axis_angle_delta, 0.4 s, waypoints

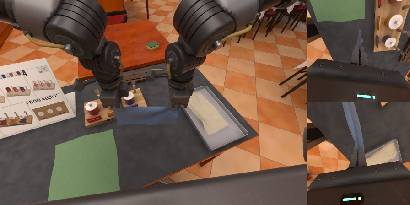R 383 -115 206, 0 0 -100, 100 -9 0, 2. L 404 81 206, 0 0 -100, 99 -10 0, 2. Base. Head -7 53. Camera 124 -9 586, 60 -7 -80, -12 -99 0

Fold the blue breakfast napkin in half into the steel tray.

right position: 0.8 1.9 1.6; rotation: 0.00 0.00 -1.00 12.7; gripper: 0.3
left position: 5.1 1.0 1.6; rotation: -0.01 -0.02 -1.00 12.8; gripper: 0.3
base: 0.0 0.0 0.0
